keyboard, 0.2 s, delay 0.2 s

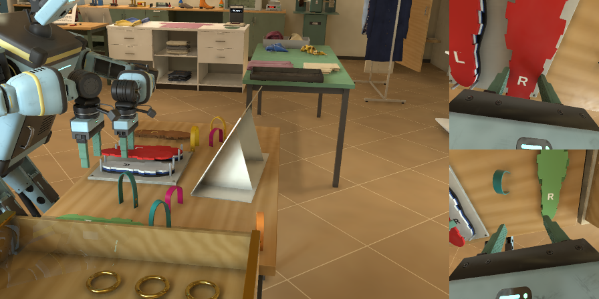R -361 474 1169, 0 100 1, -12 1 -99, 76. L -317 554 1432, -1 100 -1, -12 -1 -99, 59. Base. Camera 636, 1 35 93, 100 -2 0

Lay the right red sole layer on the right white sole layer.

L> f12 s1 x13
